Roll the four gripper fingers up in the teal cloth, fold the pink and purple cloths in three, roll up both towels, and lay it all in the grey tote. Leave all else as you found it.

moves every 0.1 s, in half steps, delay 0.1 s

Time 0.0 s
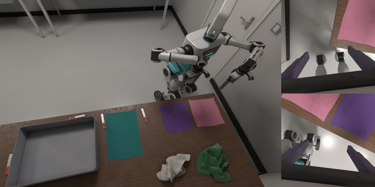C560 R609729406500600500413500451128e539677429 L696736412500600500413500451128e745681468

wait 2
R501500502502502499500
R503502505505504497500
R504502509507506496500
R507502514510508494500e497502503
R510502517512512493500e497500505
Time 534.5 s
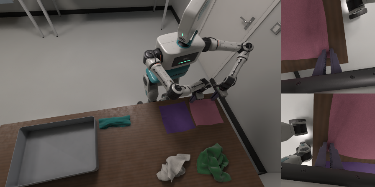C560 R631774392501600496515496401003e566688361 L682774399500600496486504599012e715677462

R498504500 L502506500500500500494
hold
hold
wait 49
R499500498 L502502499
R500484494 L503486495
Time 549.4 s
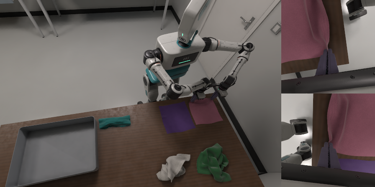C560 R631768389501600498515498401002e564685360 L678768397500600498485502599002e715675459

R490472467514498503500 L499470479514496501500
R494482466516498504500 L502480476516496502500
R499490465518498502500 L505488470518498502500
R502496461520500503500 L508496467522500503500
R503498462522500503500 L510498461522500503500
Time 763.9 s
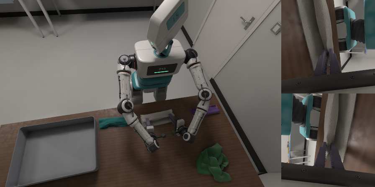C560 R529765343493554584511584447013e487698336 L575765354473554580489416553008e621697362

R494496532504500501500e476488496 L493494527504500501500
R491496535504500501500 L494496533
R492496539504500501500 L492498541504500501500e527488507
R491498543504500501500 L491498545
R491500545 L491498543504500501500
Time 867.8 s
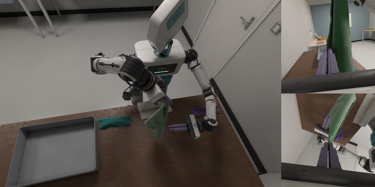C560 R540637315562579500472523593004e459630360 L546691302401500490490500599002e639713376

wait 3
R499502498489494501500 L508496500499500496500
R497504495479486503500 L519492499498498493500
R495504497477482502500e488498507 L521490499496496491500
R495504495476482504500 L520490501498496491500
R497504495476482504500 L518490501498498491500
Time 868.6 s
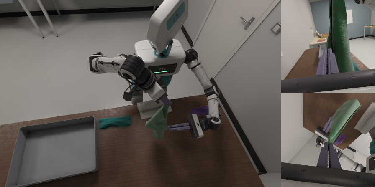C560 R539638314560580494460537584004e457630361 L550689302401506487487502599002e643709377

R497504495476482504500 L521490499496498491500
R495506495476482504500 L519492499496498491500
R497504495476482504500 L518490501496496491500
R497504495478482505500 L518490501496496491500
R497506495478482505500 L521490499496496491500
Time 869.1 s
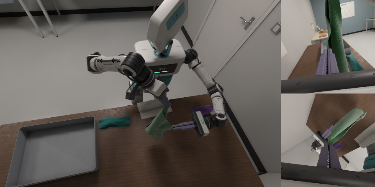C560 R538639312559580486445552566004e454631361 L556686302402514484485506599002e647705378

R498504493478482505500 L521490499496496491500
R498504493478482505500 L518490501498496491500
R499504496478482505500 L518488501496496491500
R499506496478482505500 L518488501497496489500e516472504
R500504494478482507500e490500506 L518488502497496489500e515472506
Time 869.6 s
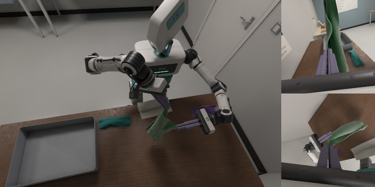C560 R538641311558579479433561543004e451633361 L561683302405522480482511598002e651699379

R500504494478482507500 L518488502497496489500e513476505
R499504496478482507500 L518488502497496489500e511480505
R498506493477482509500 L520488501496496491500e513482507
R498504493477482511500 L520486501494496490500e513480507
R498504493476482513500 L518486501495496488500e511478507
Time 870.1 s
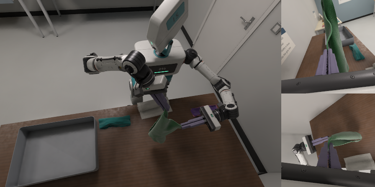C560 R538642309556578472423561517004e449633362 L566680302408531475479516596002e654693381

R497504495476482513500 L518486501497496487500e509478506
R498504493478482513500 L518488502497496487500e509478506
R500506494478482515500 L518488502495496488500e511474507
R501506494480482515500 L518488501495494488500e511474507
R500504494480482515500 L518486501497494489500e507482506
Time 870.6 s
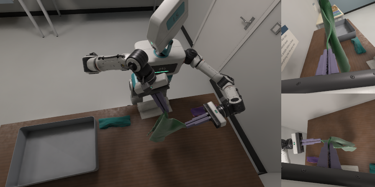C560 R537644307551578465415551490004e449633362 L571676302413540470477522595002e657687382

R497506495480480515500 L516486502497496489500e503482503
R497506495482480516500 L514484501495496488500e505474503
R498506493484482515500 L514488501495496488500e505478503
R501504496490490508500 L510492501498496493500
hold
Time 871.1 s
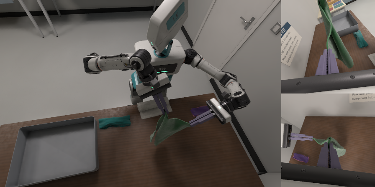C560 R537645306547579460412537470004e449633362 L575673303419547465476527593002e658682383

hold
hold
hold
hold
hold
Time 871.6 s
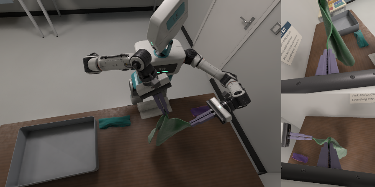C560 R537645306547579460412537470004e449633362 L575673303419547465476527593002e658682383

hold
R500500500500498502500
R499502498494490507500 L506494500498498493500
R500506494486484513500 L512488501497496489500
R500506494483482516500 L514486501495496488500
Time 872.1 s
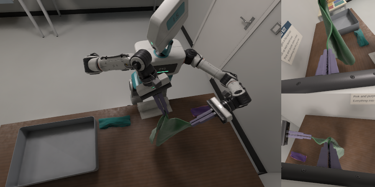C560 R537646305546579459413531462004e450633361 L576672303421550463476529592002e658679383

R501506494483480518500 L514486501495496488500
R502506492481480518500 L514486503497494487500
R500508494483480518500 L514484503495494486500
R500508494482480520500 L512484503495496486500
R502508492482480520500 L512484503495496486500
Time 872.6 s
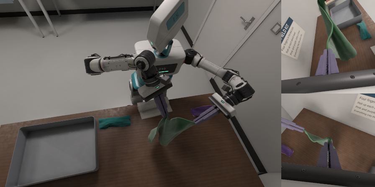C560 R537648303540580454418508443004e452633360 L580668304430557458476536590002e658674384

R500508492482480520500e503494503 L512486503497494487500
R498506491482480520500 L512486503497494489500
R500504494485482519500 L510486502495496488500
R501508494485482519500 L510488502495496486500
R502508492484482521500 L508488502495494488500
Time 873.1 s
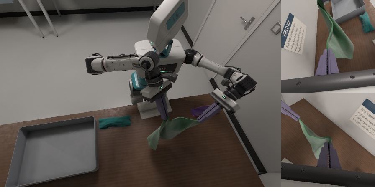C560 R537650301534579449431483429004e453632360 L583664304439563453476542587002e658668385

R500506492486482521500 L508488502495494488500
R500506494489482520500 L510490502497496489500
R500506494489484518500 L508490502497496489500
R500506494489484520500 L506490501495496488500
R501506494491482520500 L506490501495496488500
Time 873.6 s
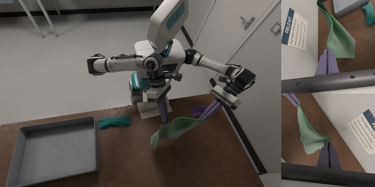C560 R537651299527579445449463422004e455632359 L585661305448568447477548585002e657663385

R503506495491482520500 L508490502497496489500
R501506494491484520500e514490503 L508490502497496489500
R500506494492484523500 L506492501495496488500
R501504496492484523500 L506492501495494488500
R501506494492484523500 L506492501497494489500
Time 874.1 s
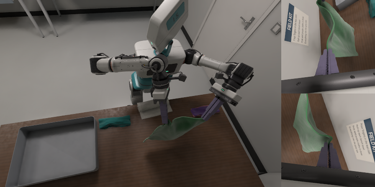C560 R537653298520579442472448419004e459630359 L587659305458570443479554582002e655659386

R501506494492484523500 L504492501497496489500
R503506495494482523500 L504492501497496489500
R501506496494484525500 L505494503497496489500
R501506494494484525500 L506492501495496488500
R503504495494484525500 L504492501495496488500e495480505
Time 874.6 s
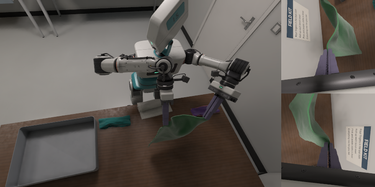C560 R538655296511579440498440420004e464629358 L588656306468572439482559579002e654655386

R501506496496484526500 L503494503497496489500
R501504496496486526500 L503496503497496489500
R501502496496492516500 L502498500
hold
R498500500500500500500
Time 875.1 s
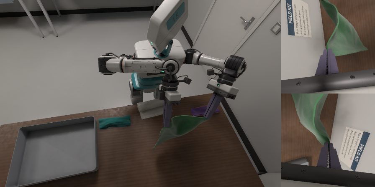C560 R538656295504578438516438423004e468628358 L589656306475573437484561577002e652652386

hold
hold
hold
hold
hold
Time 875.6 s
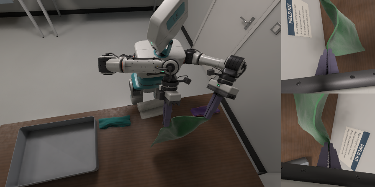C560 R538656295504579438516438423004e468628358 L589656306475573437484561577002e652652386

hold
hold
hold
hold
hold
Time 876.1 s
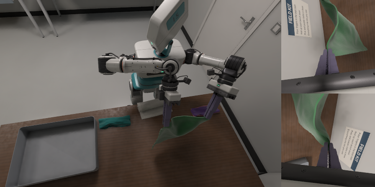C560 R538656295504579438516438423004e468628358 L589656306475573437484561577002e652652386

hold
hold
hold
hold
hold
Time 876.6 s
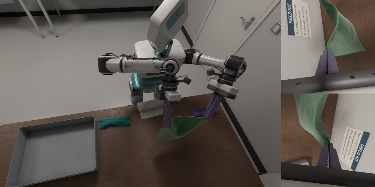C560 R538656295504579438516438423004e468628358 L589656306475573437484561577002e652652386

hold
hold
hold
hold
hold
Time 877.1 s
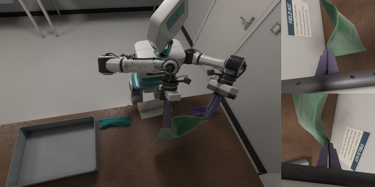C560 R538656295504579438516438423004e468628358 L589656306475573437484561577002e652652386

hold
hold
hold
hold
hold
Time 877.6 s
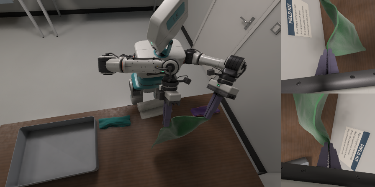C560 R538656295504579438516438423004e468628358 L589656306475573437484561577002e652652386

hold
R503502486 L503502486
R507504473500498500500 L509506473498500500500
R506508467498498500500e510504494 L510508468
R506508468e509502496 L510506469498500500500
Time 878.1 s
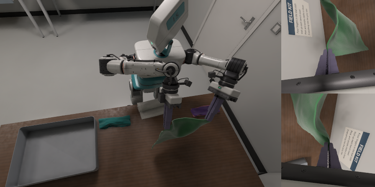C560 R539657290504578438516438423004e470629357 L591657301475573437484562577002e652653385

R507504471 L509504471
R508504469 L510504469496500499500
R506506468498500500500 L510506468
R506506468 L510506469
R506504468499498498500 L510506469498500500500
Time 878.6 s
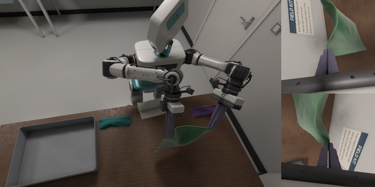C560 R541658282504578437516437424004e474631354 L593658293475572436484563576002e649654382

R506506468499498498500 L510506469
R506506468496500499500 L510506468496498499500
R508506469 L510506469
R508506469 L512506470
R506504468 L512504468498500500500
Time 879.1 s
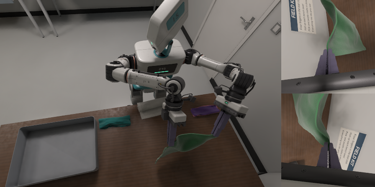C560 R543660273506577436516436424004e478634351 L596660284476572434484564575002e647655379

R506506468498498500500 L510506469
R506506468 L510506469498500500500
R506504468497500497500e516504496 L510506469e489498493
R508506469 L510506469496500499500e491496494
R506504468 L510504469
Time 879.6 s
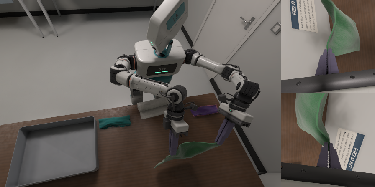C560 R544662264507576435515435425004e483636349 L599662276476571434485565575002e643655377

R506506468 L512504470
R508506469498498500500 L510506469
R506506468 L510506469498500500500
R506504468496500499500 L510506469496500499500
R508504469 L510504468
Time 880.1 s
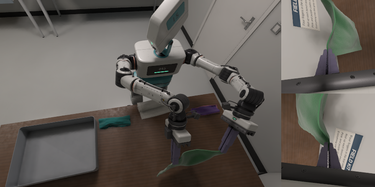C560 R546663256508575435515434426004e489640347 L602663267476570433485566574002e639656373

R508504469 L510504468
R506506468498500500500 L510504469
R506506467 L510506469496498499500
R506504468 L509504471
R504504483498500500500 L506502483498500500500
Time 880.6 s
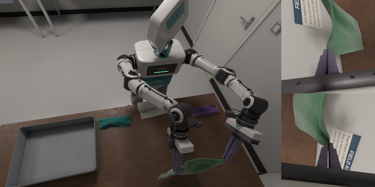C560 R548665247508575434515434427004e501644347 L604665259476569432485567573002e631656369

R501500494 L501500494
R498498500498500500500 L500498500
R500498500
hold
hold
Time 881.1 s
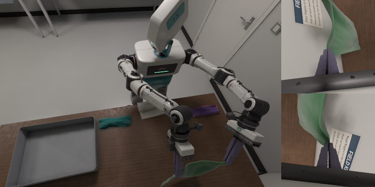C560 R548665246508574433515433427004e501645346 L605665258476569432485567573002e631656369

hold
L500498500
hold
hold
L498498500
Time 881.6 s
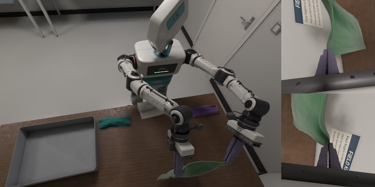C560 R548665246508574433515433427004e501645346 L605665258476569432485567573002e630655369

hold
hold
hold
hold
hold
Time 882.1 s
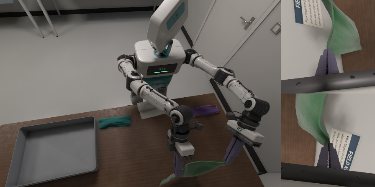C560 R548665246508574433515433427004e501645346 L604665258476569432485567573002e630655369

hold
hold
hold
hold
hold
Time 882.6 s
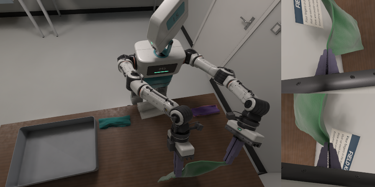C560 R548665246508574433515433427004e501645346 L604665258476569432485567573002e630655369

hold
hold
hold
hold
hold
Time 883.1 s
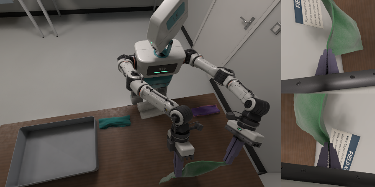C560 R548665246508574433515433427004e501645346 L604665258476569432485567573002e630655369

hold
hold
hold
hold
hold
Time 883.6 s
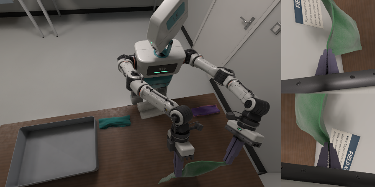C560 R548665246508574433515433427004e501645346 L604665258476569432485567573002e630655369

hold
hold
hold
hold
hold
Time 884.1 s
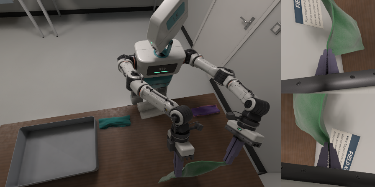C560 R548665246508574433515433427004e501645346 L604665258476569432485567573002e630655369

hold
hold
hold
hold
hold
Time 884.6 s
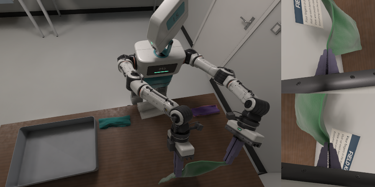C560 R548665246508574433515433427004e501645346 L604665258476569432485567573002e630655369

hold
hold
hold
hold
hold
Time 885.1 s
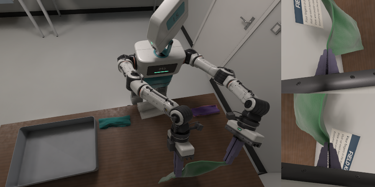C560 R548665246508574433515433427004e501645346 L604665258476569432485567573002e630655369

R499512504 L499512504
R498524510 L500524508500500500500
R497530512502500500500 L499530512502500500500
R497532514 L496530516
R496532517502500500500e462498497 L496532517
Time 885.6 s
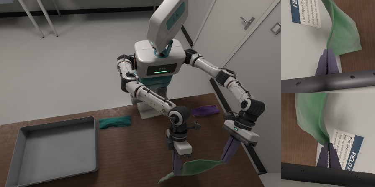C560 R548671249508575434515433427004e493645344 L604671261476570432485566573002e636660370

R495532519502500499500e463496499 L497534520502500500500
R496532524504500499500 L497534522504500501500e530514514
R496534526 L496536526504502501500
R492536531504500501500 L492536531504502501500
R491538535506500501500 L494538533504500501500
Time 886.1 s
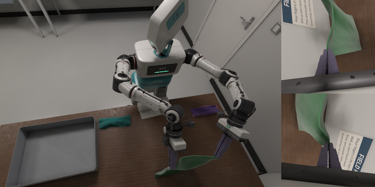C560 R546681256508576436515435425004e483645344 L603680267476571434485564575002e645665374

R491538535506500501500 L493536535506500501500
R493540537506498501500 L493538537506500501500
R492540539506498501500 L492540539506500501500
R492538539508500502500 L492540539506502501500
R493538537508500502500 L493540537508502502500
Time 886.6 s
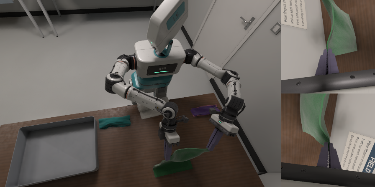C560 R544691266507579439516439422004e474646344 L600691278475574437484561578002e653671379

R493540535508500500500 L493540537508500502500
R491542537508500500500e479504503 L493540537508500502500
R492540539510498501500e481504503 L491540537510500502500e515508514
R493540537510498501500e479508501 L492540539510500501500
R493542537511498499500e480510499 L492538539510502501500
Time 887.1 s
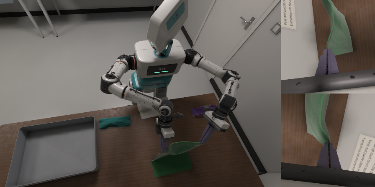C560 R542702276508584446517445418004e468648344 L598702288474578443483555582002e658674384

R492542539513498499500 L492542539512502503500
R492540539513498499500 L493542537512500503500
R492540539510498501500 L492540539510500502500
R492540539510498501500 L492540539512500503500
R492542539513498499500 L492540539512500503500
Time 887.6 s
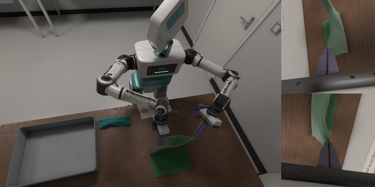C560 R540714287509588454518453413004e463651344 L596713299472582450482546587002e662679388

R493542537513498499500 L490542539512500501500
R493542537513498499500 L493542537512500501500
R490542539513500499500e485510500 L494542540512500503500
R492542539515500500500 L494542540512500503500
R492540539515498500500 L492542539514500503500
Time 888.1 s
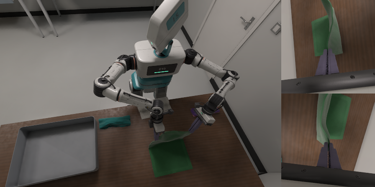C560 R538725297511593465519464409004e459655343 L594725310470586459481537591002e664683391

R490542539515498500500 L490542539514502503500
R490542539513498499500 L492540539514502501500
R492538539513498499500 L494538540514500501500
R493538537513500499500 L493538537514500503500e504506507
R493536537515500500500 L493538537514500503500
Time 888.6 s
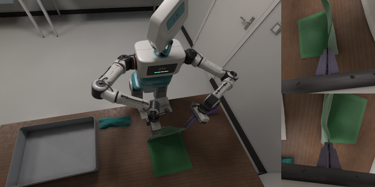C560 R535736308512597477520475405004e455660343 L592736320468590470480525595002e666686394

R491536537515500500500e492510500 L493534537514500503500
R491534537513500499500 L492534539514500501500
R493534537513500499500 L493534537512500501500
R493534537515500500500 L493534537512500503500
R493532537515500500500 L493532537514500503500
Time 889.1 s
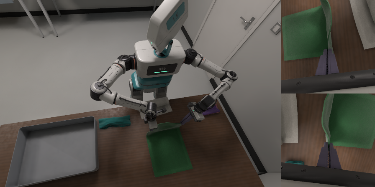C560 R533746318512599489520487403004e453664343 L590745331466592480480513597002e667689396

R493530537513498499500 L491532537514500503500
R493532537513498499500 L491530535514500503500
R493530535515500500500 L493530537514500501500
R494528533513500499500 L494528533514500501500
R495516519509500498500 L497518522
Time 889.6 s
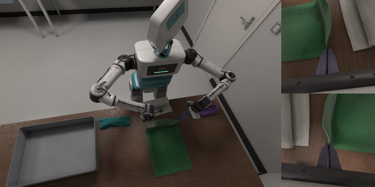C560 R531754328513599501520499402004e451670342 L588754340464593492479500598002e667693397

hold
hold
R502500500
hold
R500500500
